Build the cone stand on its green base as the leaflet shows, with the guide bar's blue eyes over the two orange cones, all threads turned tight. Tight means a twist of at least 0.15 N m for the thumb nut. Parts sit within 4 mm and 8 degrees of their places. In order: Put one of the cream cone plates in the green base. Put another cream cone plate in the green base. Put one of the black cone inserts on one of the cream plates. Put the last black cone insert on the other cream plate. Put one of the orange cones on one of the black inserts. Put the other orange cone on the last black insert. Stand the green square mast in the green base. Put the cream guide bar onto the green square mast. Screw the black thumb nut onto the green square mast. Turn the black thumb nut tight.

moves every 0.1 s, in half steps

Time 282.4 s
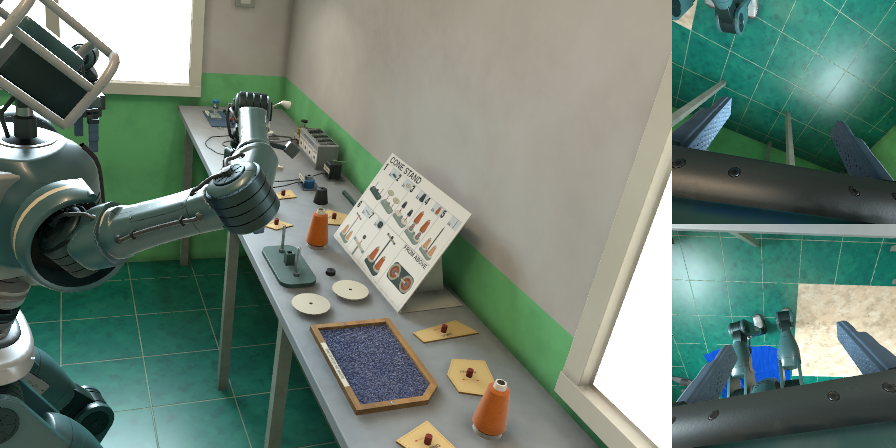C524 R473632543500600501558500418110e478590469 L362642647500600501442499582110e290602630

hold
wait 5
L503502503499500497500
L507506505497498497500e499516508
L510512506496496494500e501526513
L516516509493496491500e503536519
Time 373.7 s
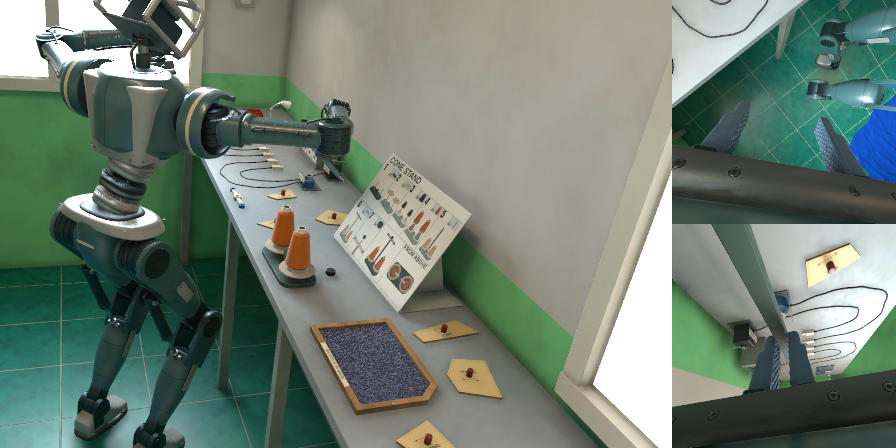C524 R510667756484582555406506465011e515620651 L378651790529594482450499413072e291614781

hold
hold
B499499499
B497497492
B494492479
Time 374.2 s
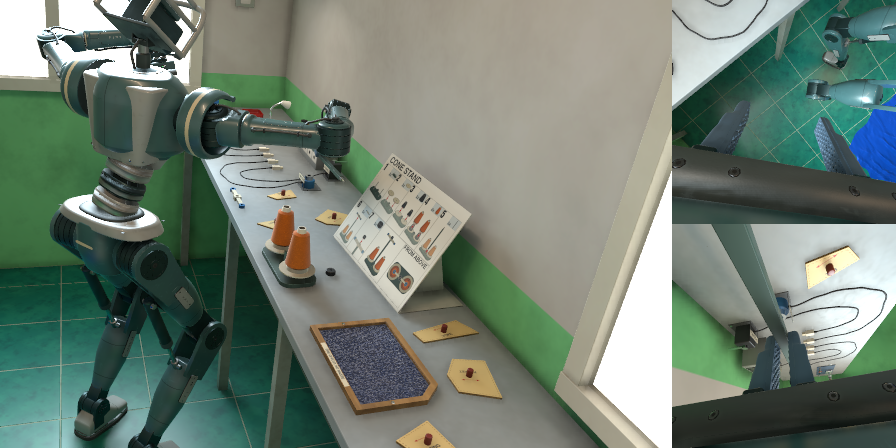C524 R511667754485582556406505466011e515620650 L380651789529594482449499414072e292614781

B489486464
R503500497 B484481450
B479477439
B476474430
B475472426
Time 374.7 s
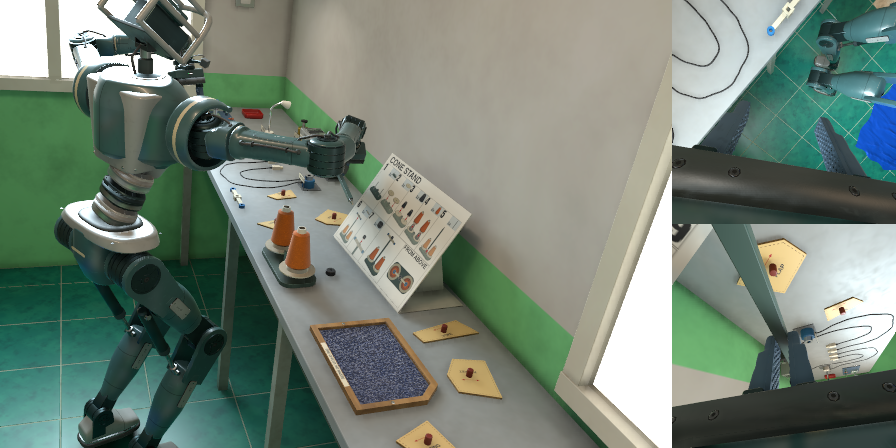C524 R527667712497582558401505486011e510620613 L406651773525594476433499426072e316614783

B475471423
B476473426
B477475432
B480478441
B484482451
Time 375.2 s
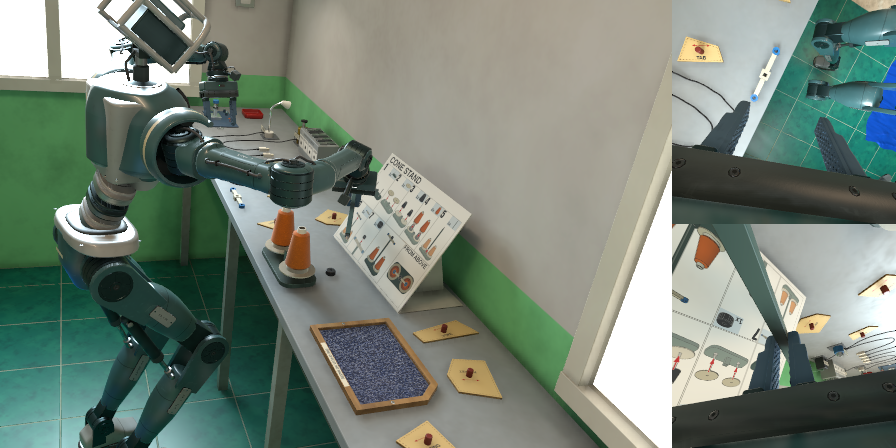C524 R535667662510581557401505509011e493620565 L431651749519594471418499443072e349614779

B489487465
R499500502 B494493480
B498496491
B500495489
B499488478
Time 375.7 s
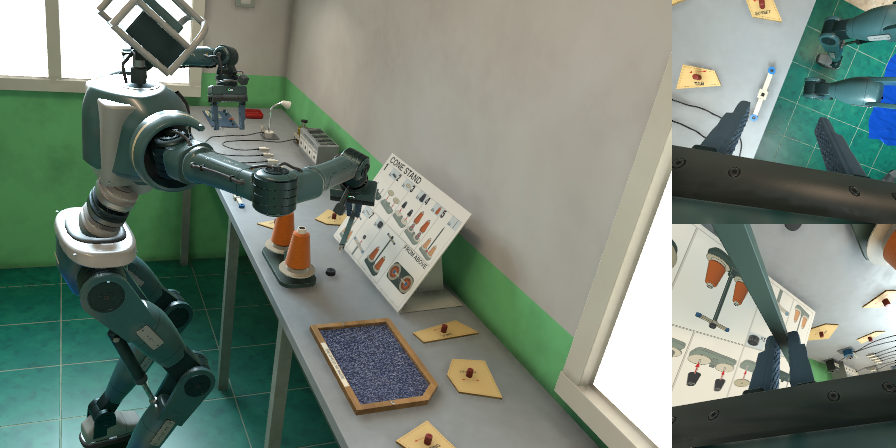C524 R535667643515582556402506518011e486620551 L439651740516594470413499451072e359614776

B497481463
B495475450
B494470440
B493467434
B493465429
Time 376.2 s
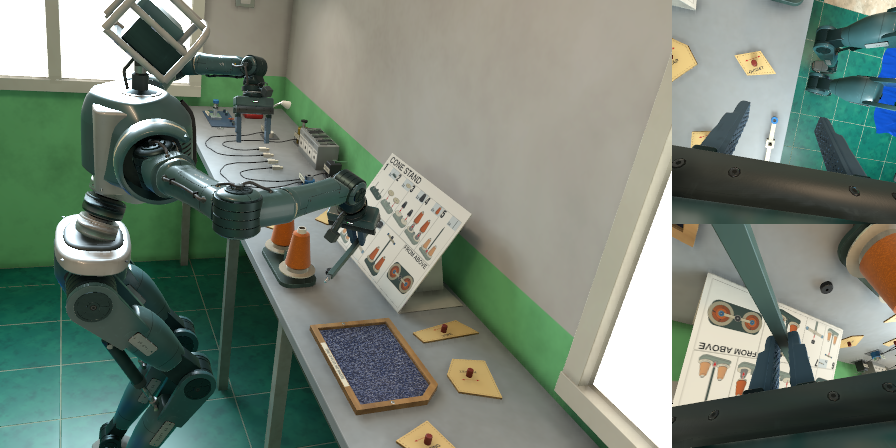C524 R536667599526582552407505537011e471620522 L462651713510594467405499469072e387614767

B493465429
B493465431
B493468435
B494471441
B496477452
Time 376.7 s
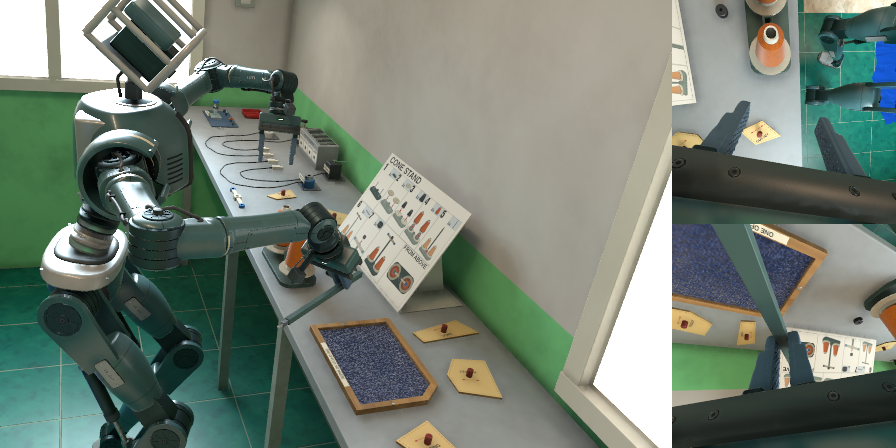C524 R527667553536581545418505556011e444620488 L479651680502594466400499491072e421614746

B497482464
B498489477
B499495490
hold
hold
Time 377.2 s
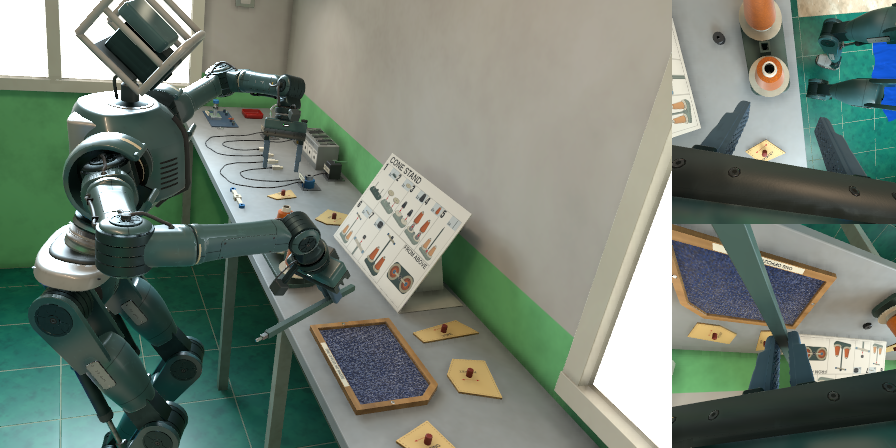C524 R522667538539582542422505562011e434620479 L483651668500594466400499498072e431614738

hold
hold
R489502511495484502500 L486516529498496499492
R480504524492470503500 L472534560494492498500
R475504531492462503500 L462548579493490497492
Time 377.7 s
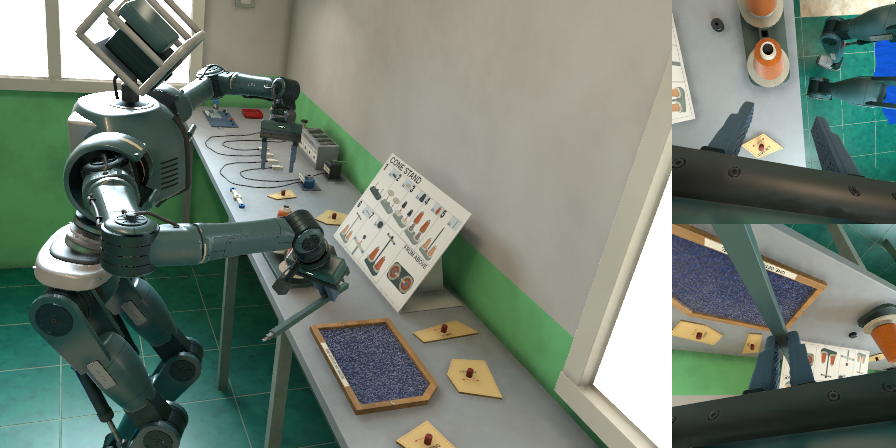C524 R519667541532584544414506551011e435620480 L479656676502593463400500494060e423618741

R475502531492462503500 L458550582493488497492
R476506527494462504500 L460550585493488497492
R475504529494462504500 L460550585492488499492
R474504528497460503500 L460552585492488499492
R474504528497460503500 L460550585492488499492e406532488
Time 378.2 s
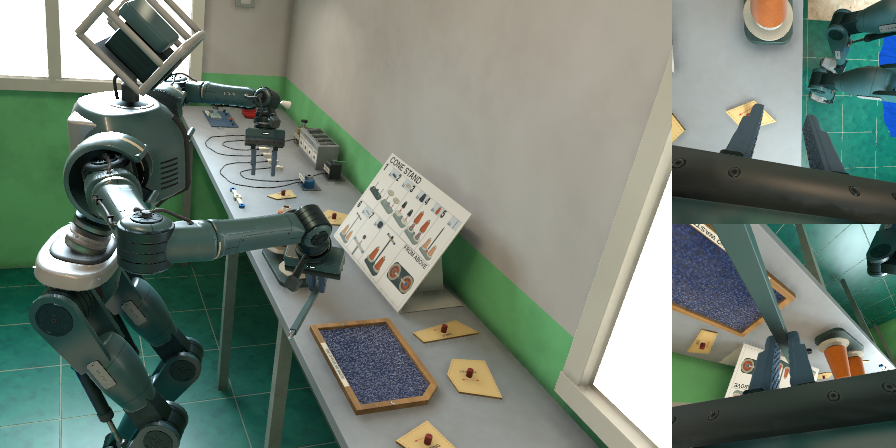C524 R513669548513586548402505517011e441620483 L469669698509590457401501483040e396628743

R474504528499462504500 L459550587493490497500e414530483
R475502529499462502500 L459550587494490498500e426524481
R475502529501460503500 L460552585494488500500e435518480
R474504526502460501500 L460550583492488499500e447514481
R474504526504462501500 L461550586492490499500e457512483
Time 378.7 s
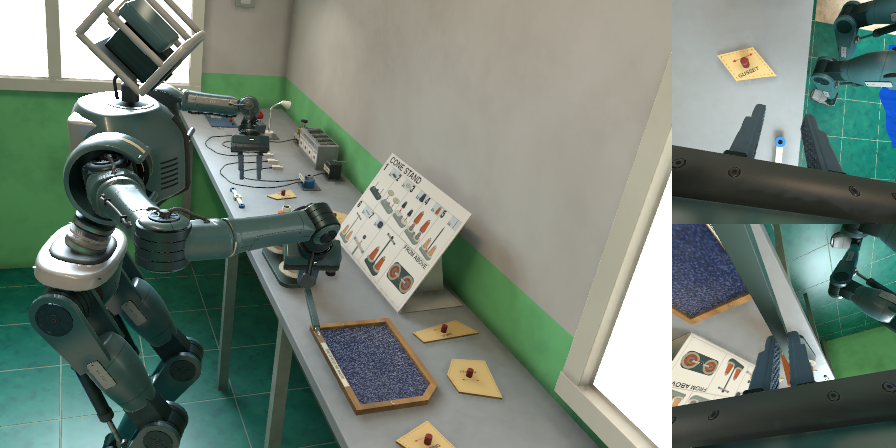C524 R506670556494586550402504482011e447620486 L458682720515586452404502473040e377634739

R474502526506462502500 L459550587492490499500e471512486
R476502527506462502500 L460550585492488499500
R475504529506462502500 L460548583492488499500
R475502529508464501500 L467542573494490500500
R477502525510466502500e523502518 L472536560496494500500
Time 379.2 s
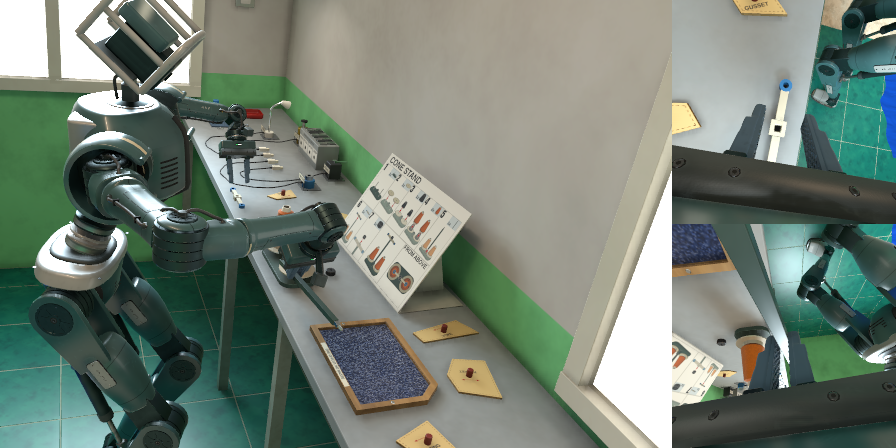C524 R500670562477583550412504453011e453621490 L449693740520582447406500465040e372636736

R485500516506478500500 L483522536498496499500
hold
hold
R500500500500500500500
R500500500 L501504498
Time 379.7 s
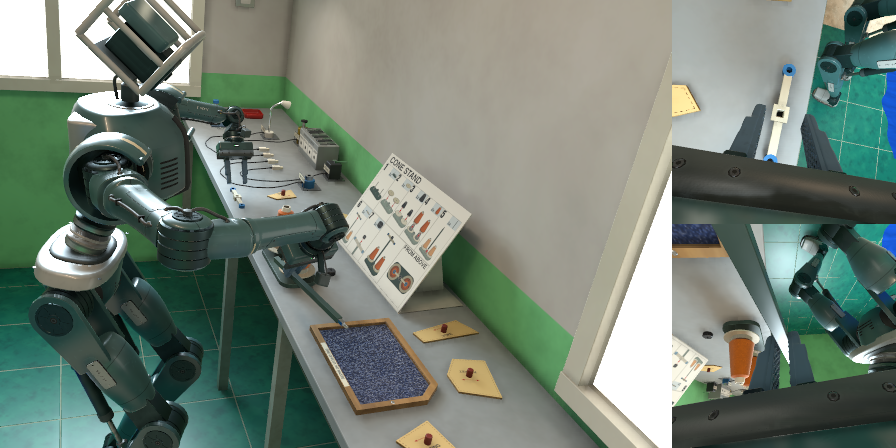C524 R498670565472582550417506445011e455621491 L447696744521582447407500463040e372637736

L505526493500502500500
L508548486e515506506
L509554484501502503500e517506507
L505546487e512510503
L503526493e507502503
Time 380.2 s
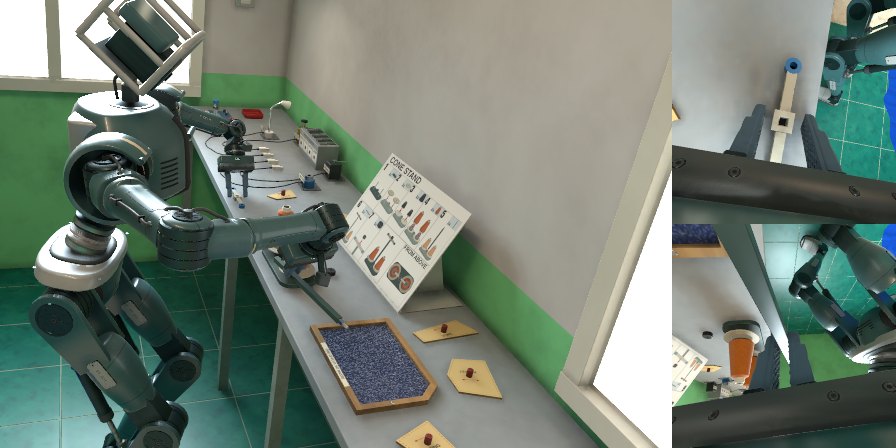C524 R498670564472582551417506445011e455621491 L449707741519582447406499465040e375638737

Le502500501
hold
hold
L500500500500500500460
L500500500
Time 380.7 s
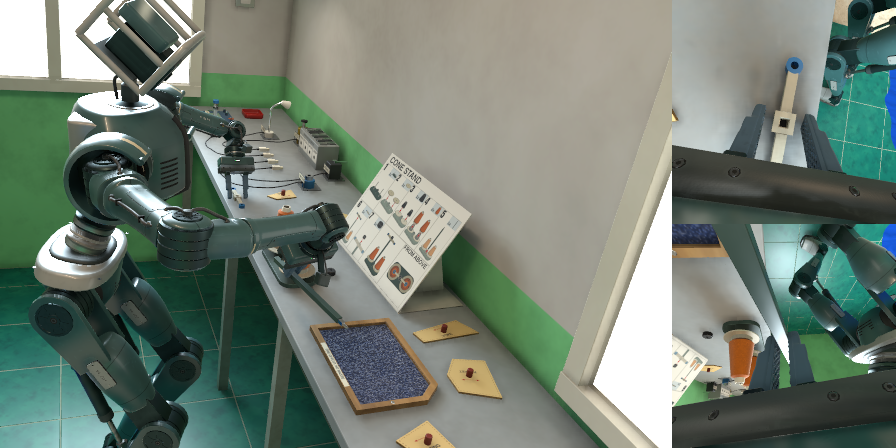C524 R498670564472582550417506445011e455621491 L449708741520582447406499465036e375638738

hold
hold
hold
hold
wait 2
R483482532 L500464500
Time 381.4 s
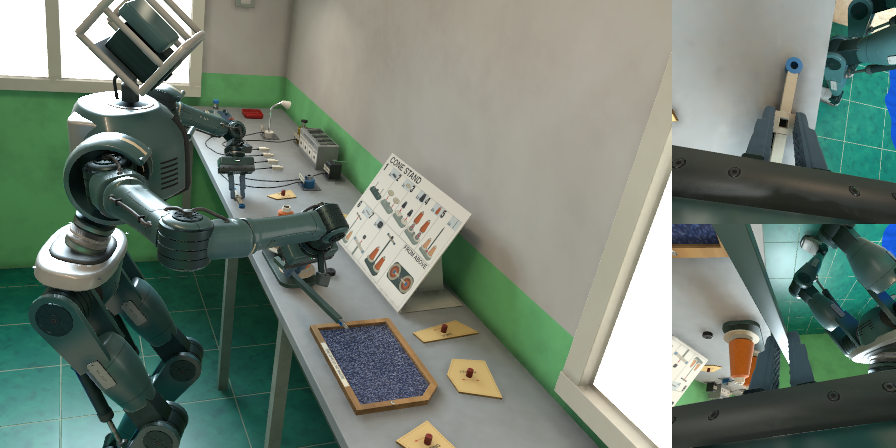C524 R498670564472582550417506445011e455621491 L449708741520582447406499465021e375638738

R466464564 L502428494
R455454585 L508414469
R454452589e525472525 L517418442498500499500e480498492
R454452589501498498500e528468533 L523420427e486504492
R458454582502496494500e526470532 L523422425
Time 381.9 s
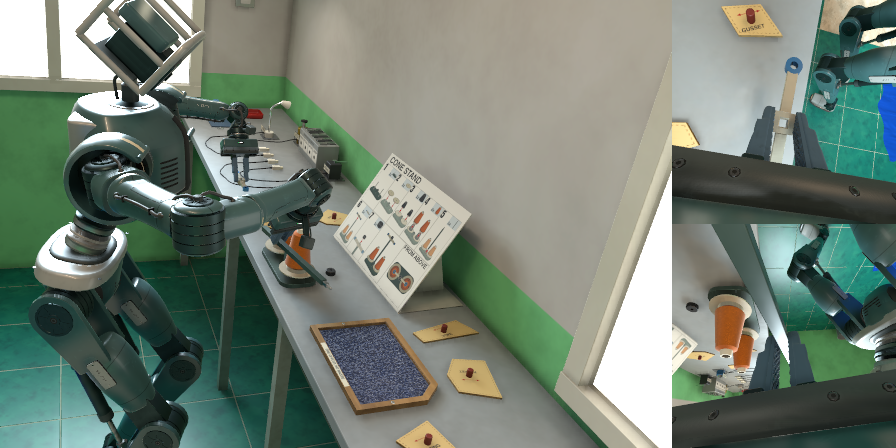C524 R488660585472582550417506444011e460615497 L452688731520582447406500465021e370637736

R469462567505492483500e515474521 L524422423
R477472551506488470500 L525422422
R483478543506484464500 L525422422
R484480541506482464500 L524422423
R486480540503484465500 L523422425
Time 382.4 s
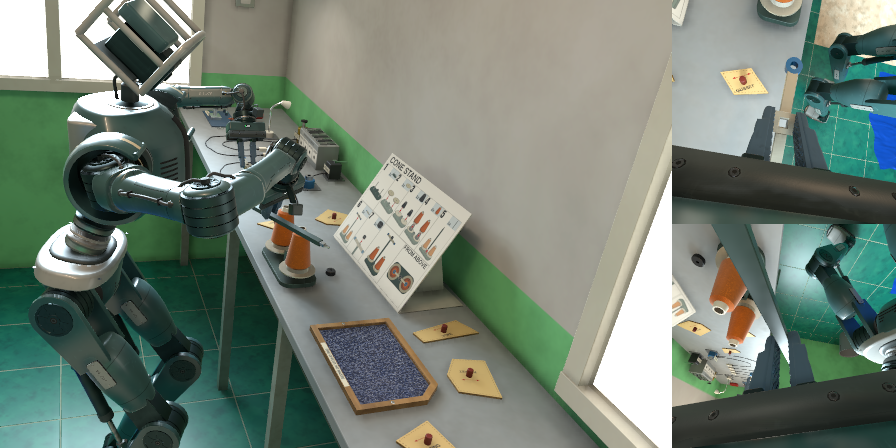C524 R482652599487585551428527436011e463609501 L458667711520583447406500465021e373635737

R486478542501484464500 L524420423
R486478542501484464500 L522422423
R486480542500482463500 L523424425
R487484542498484462500e510460534 L523422425
R490486546497484464500e512456541 L524422423
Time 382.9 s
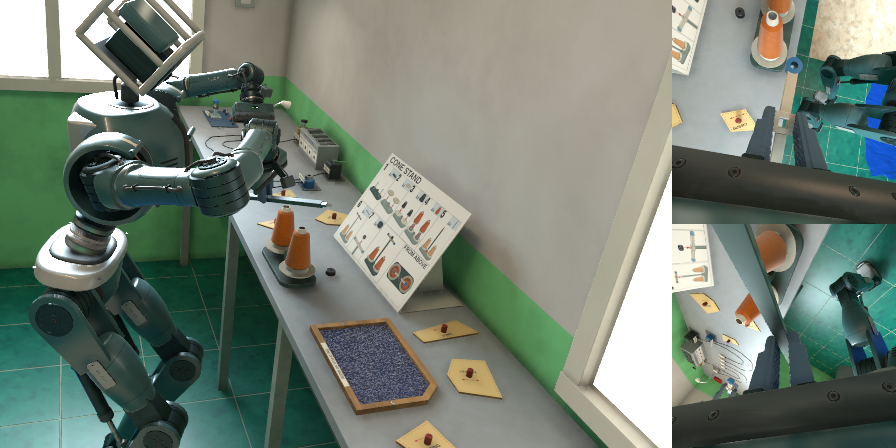C524 R479648609506586551448546428011e465601508 L463649694520582447406500465021e387630742

R494494547496484466500 L524424423
R499502547494484465500 L523424425
R503510546493484465500 L523422425
R509516542491484464500 L523422425
R516524536491484464500 L523424425500500500500e594446486
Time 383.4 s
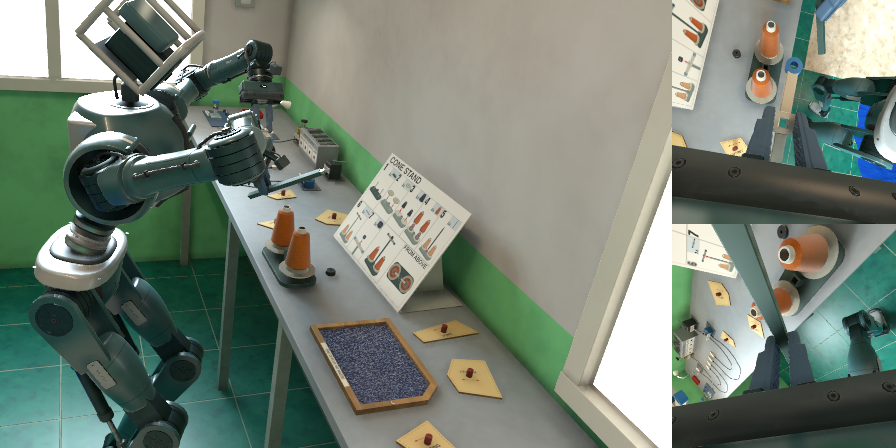C524 R479648623528583548478554419011e470593522 L470627672520582447406500465021e411621743

R522530532490484466500 L525426428e589440477
R524534527488484465500 L522434435e573442473
R525536523486486464500 L517446447e557456476
R527538519486486466500 L508468469
R529538518484486465500 L503488488
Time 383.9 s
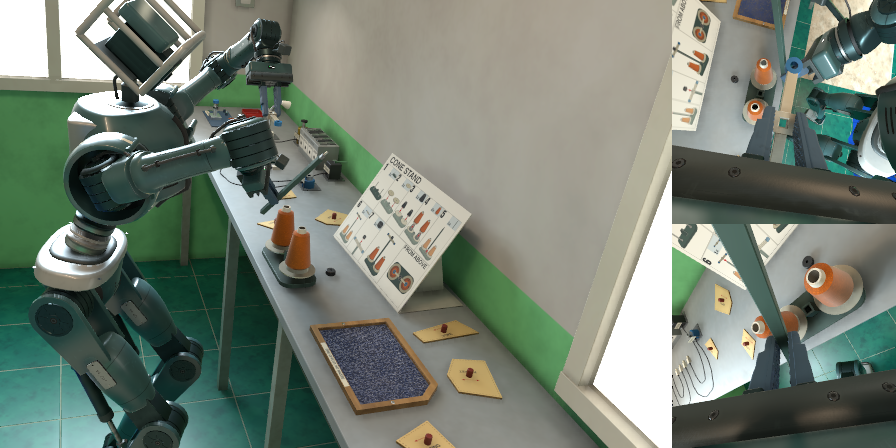C524 R485657630547577544506546412011e474592536 L474612657520582447406500465021e429608737

R530538516483486467500
R528536516481488467500
R529538514481488467500e508504561
R528538516480488468500e504504564
R528536516480490470500
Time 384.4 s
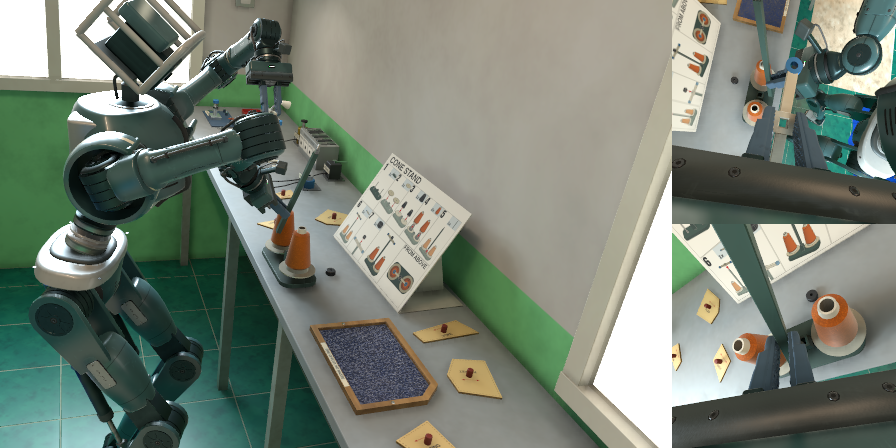C524 R493667634564567537527526407011e476593551 L474611657520582447406500465021e429608737

R526538515478492470500
R529538514476492469500
R527534513477492471500
R516520509486494481500
hold
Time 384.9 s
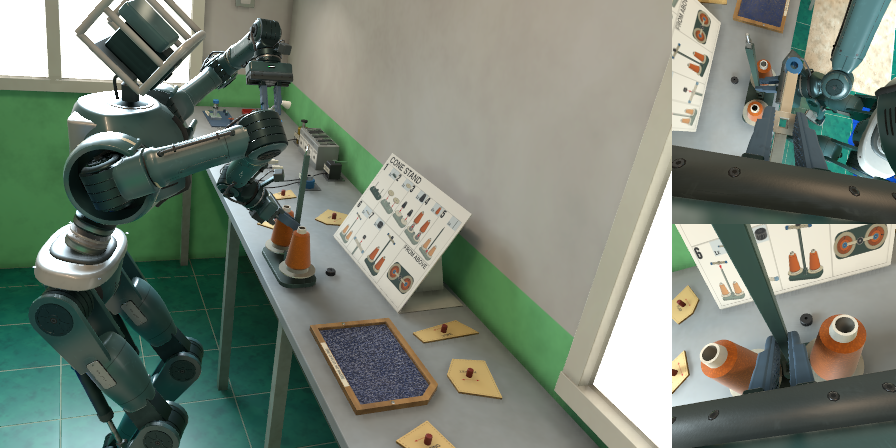C524 R499676637577557530537500407011e476597567 L475612657520582447406500465021e429608737

hold
hold
R492506503499502502500
R485512505
R487516506
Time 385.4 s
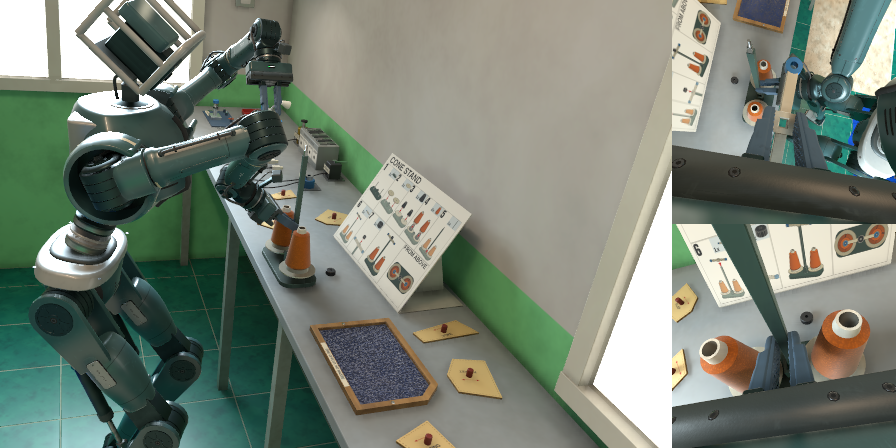C524 R498677638577557529536500407011e476598568 L474611657520582447406500465021e429608737

R492518503
R497520501
R498518499
R500512500
R498506499501500503500
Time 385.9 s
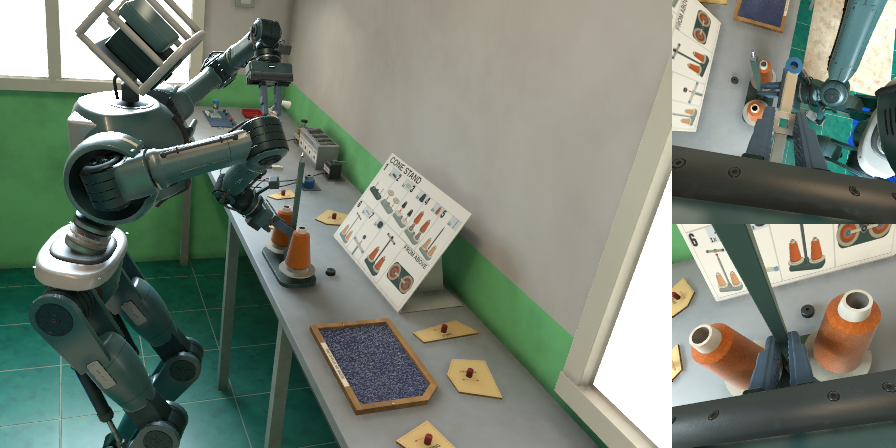C524 R497682638577557529536500407011e477601571 L475612657520582447406500465021e429608737

hold
hold
R498518499
R498536499
R498536499
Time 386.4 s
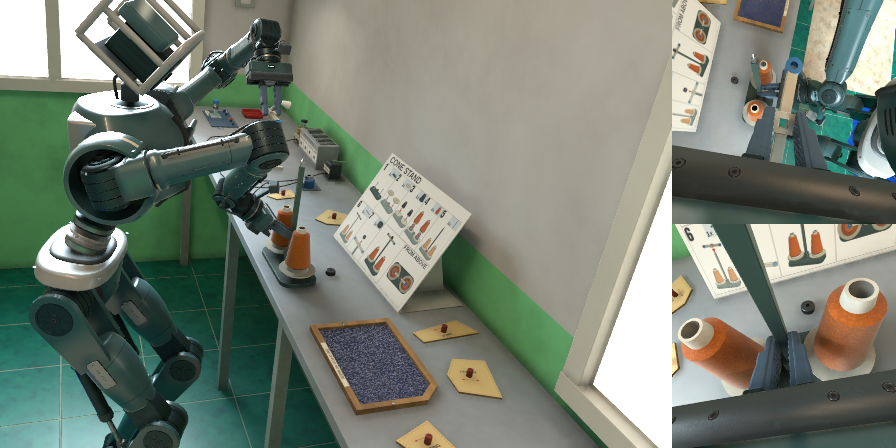C524 R497685638576557530536501407011e478604571 L474611657520582447406500465021e429608737

R498524499
R498512499
hold
hold
R498504499499500502517
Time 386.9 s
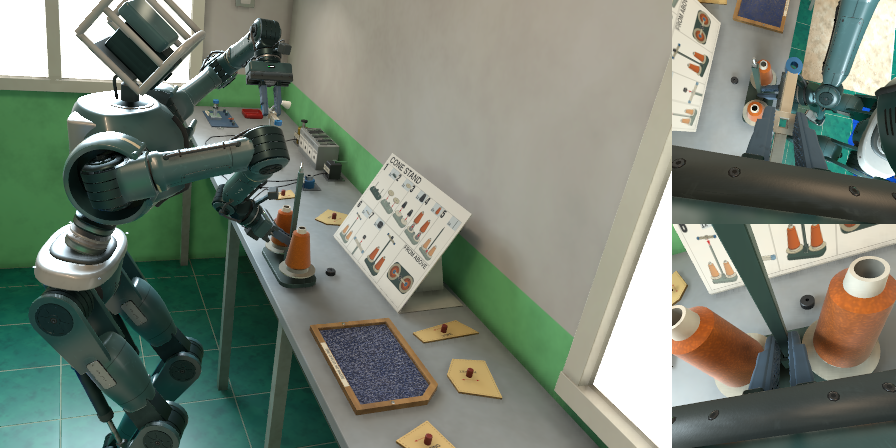C524 R497688638577557530536501407011e478606572 L474611657520582447406500465021e429608737

hold
hold
hold
hold
hold
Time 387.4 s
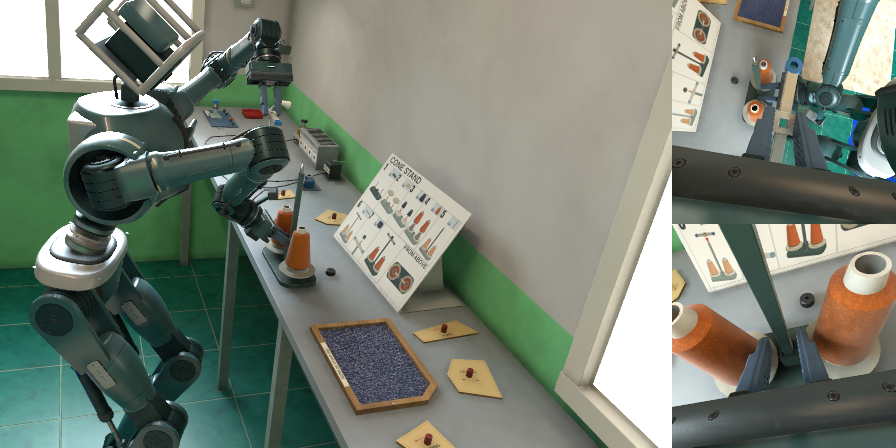C524 R497689638576558530536501407028e478607572 L474611657520582447406500465021e429608737

hold
hold
R501498503
hold
hold
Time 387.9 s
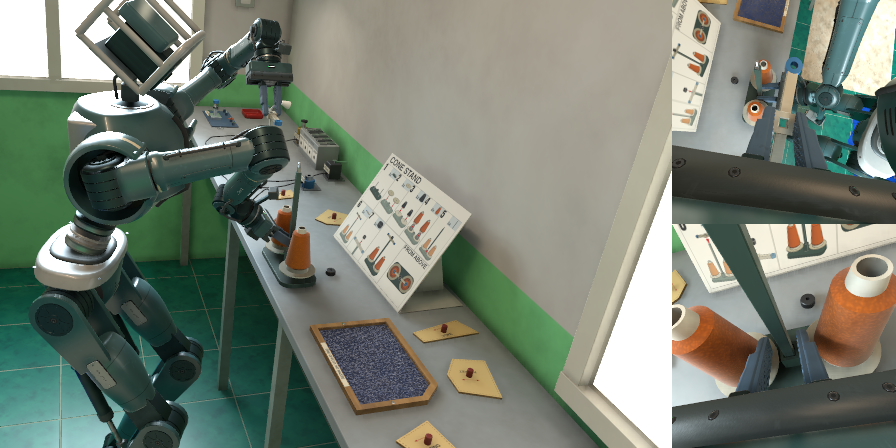C524 R497689639576558530536501407028e478606572 L474611657520582447406500465021e429608737

hold
hold
hold
hold
hold
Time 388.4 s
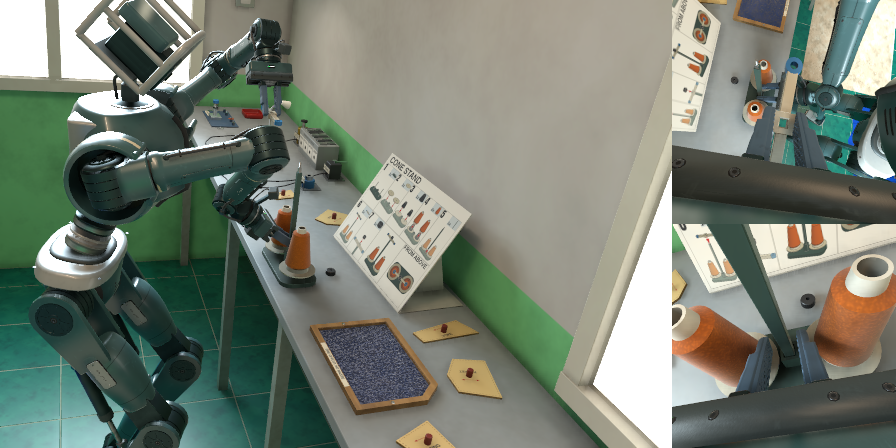C524 R497689639576558530536501407028e478606572 L474611657520582447406500465021e429608737

R496498499 L503502497
R472486489 L519520475
R446472478 L538542448
R438466473 L548556429503500499500
R445470476 L552560424
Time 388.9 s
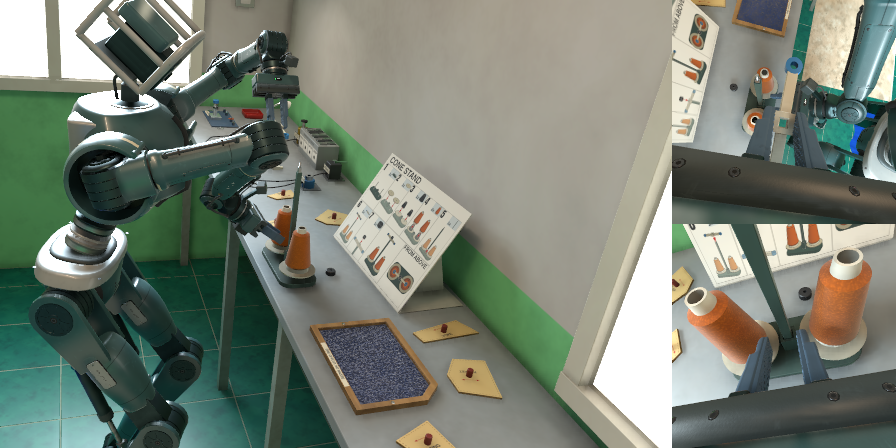C524 R490685636576558530536501407028e477603572 L480617650520582447406500465021e436607734

R467482487 L549556431
L542548444499500497500
L524526467
R500500500 L509510488501500498500
hold
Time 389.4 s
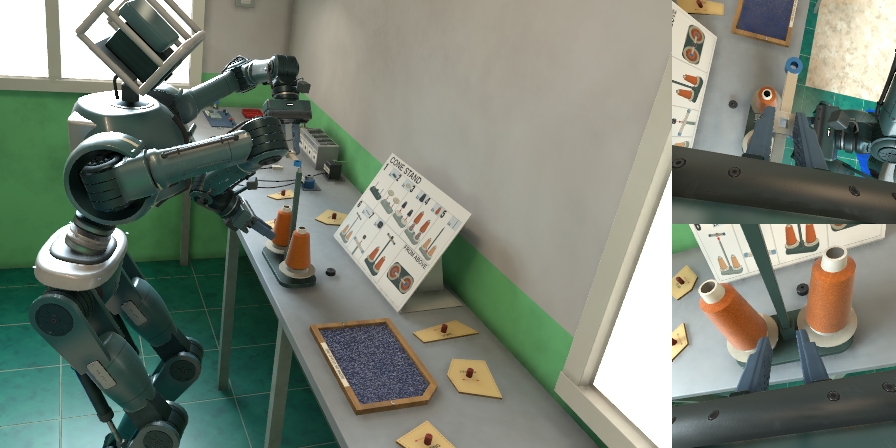C524 R484682633576558530536501407028e477602572 L490628636521583448406501465021e446607728

hold
L500498500
hold
hold
L500498500
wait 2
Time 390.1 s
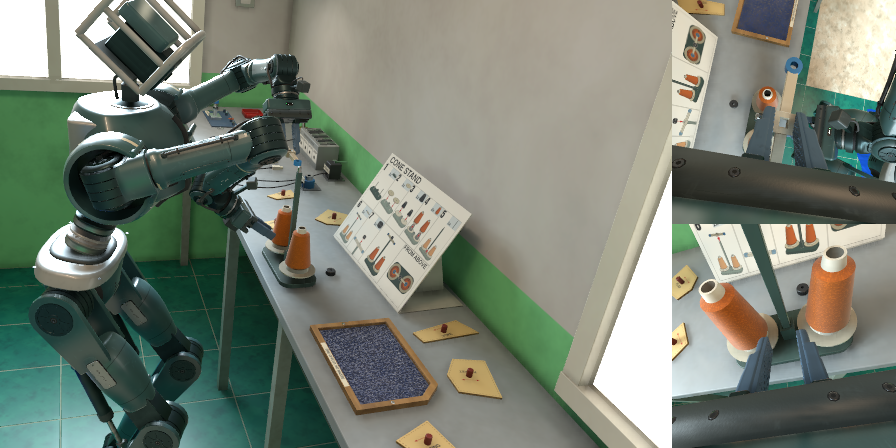C524 R484682633576558530536501407028e477602572 L490628636521583448406502465021e446606728

hold
L521502506497498501500
L541506510497498503500
L539512509497498503500e506502496
L525516503e503502499
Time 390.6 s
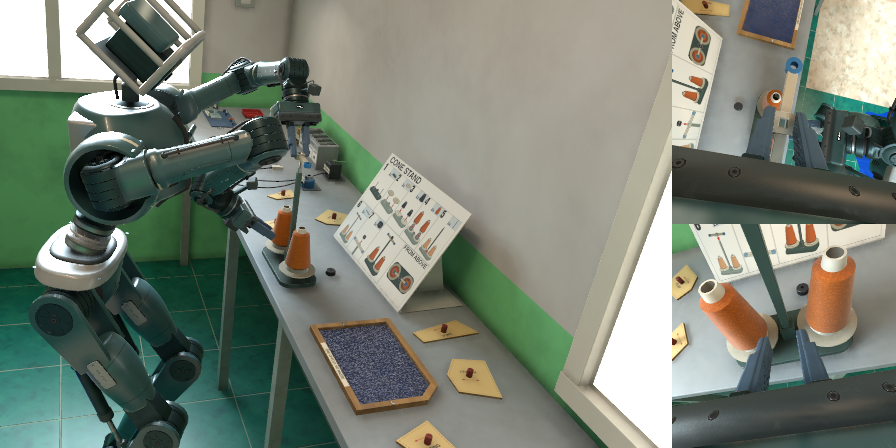C524 R484682633576558530536501407028e477602572 L496629638520582446407499464021e448607727

L510514502
L504518501
L502520501
L500520500
hold
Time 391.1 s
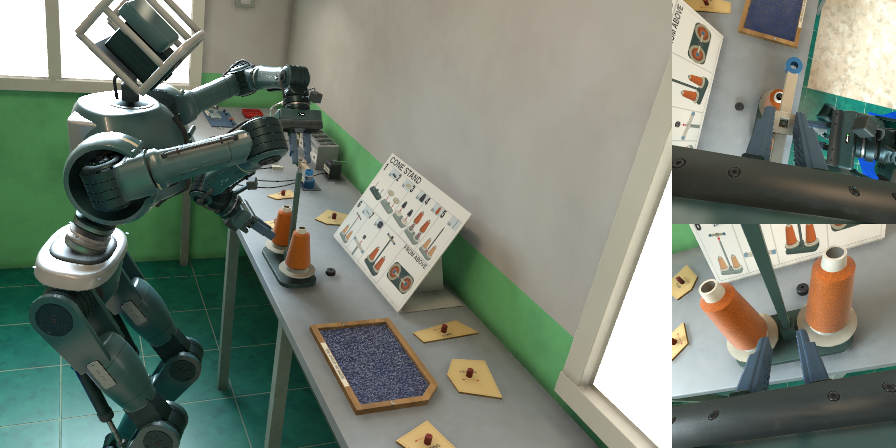C524 R484682633576558530536501407028e477602572 L497634638520582446407500464021e448609728

hold
L500500500
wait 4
L500502500
hold
hold
hold
L500514500
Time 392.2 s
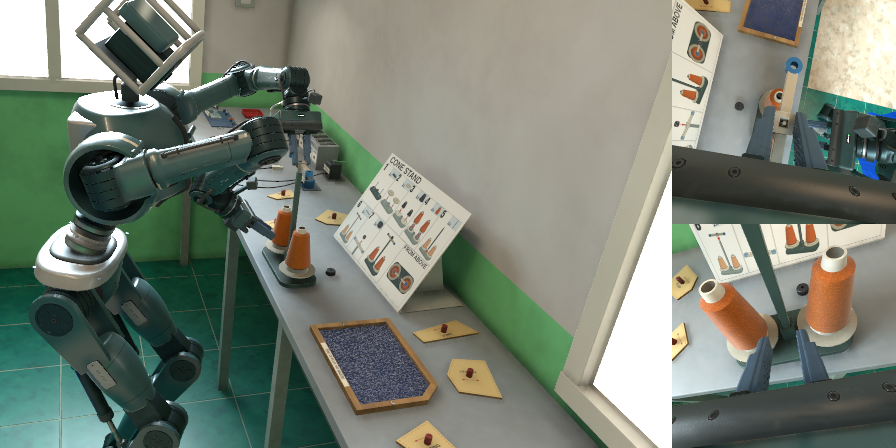C524 R484682633576558530536501407028e477602572 L497634638520582447407500464021e448610728

L500528500
L499528502
L499518502
hold
L500512500
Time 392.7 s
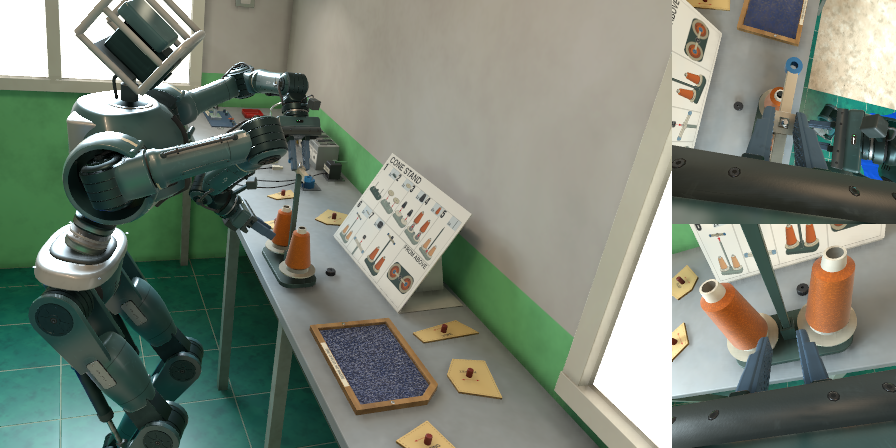C524 R484682633576557530536501407028e477601572 L497638638521581446407500464021e447611729

hold
hold
L500512500501500503517
hold
hold
hold
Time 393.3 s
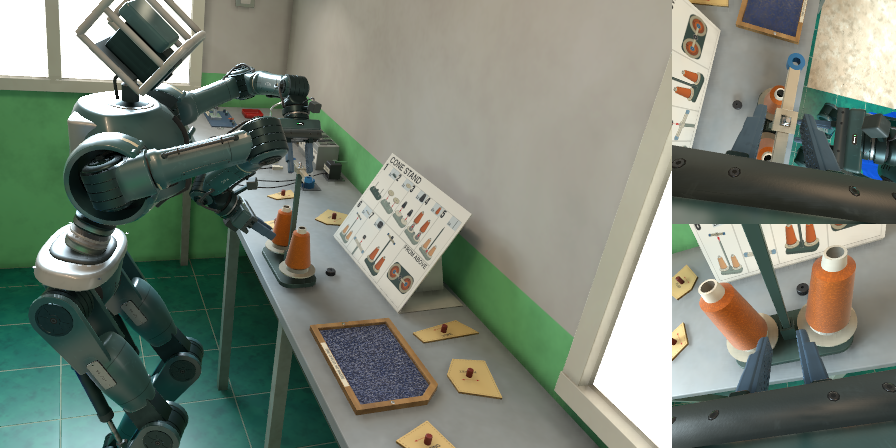C524 R484682633576558530536501407028e477602572 L497640638520582446407499464038e447612729

hold
hold
hold
hold
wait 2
R508486469499504508516 L500466500
